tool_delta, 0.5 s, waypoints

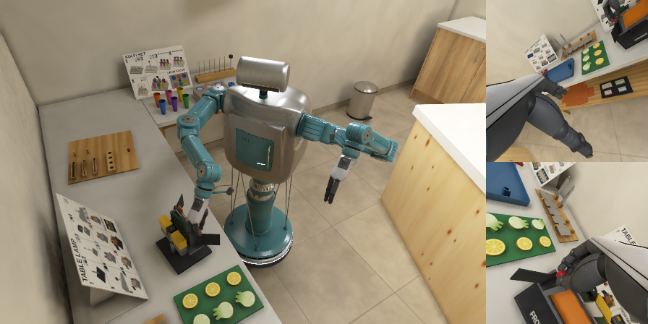R -134 948 707, -1 100 2, -47 1 -88, 6, tips 15 37 124, 24 59 125, 6 57 125. L 352 827 807, 0 100 0, 50 0 86, 96, tips 15 12 123, 21 -106 124, 4 -106 125. Base. Camera 1129, 2 66 75, 100 -3 0

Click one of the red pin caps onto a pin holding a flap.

R500500504500500500494t500512496i498492498m499494498 L500500500 B500500500
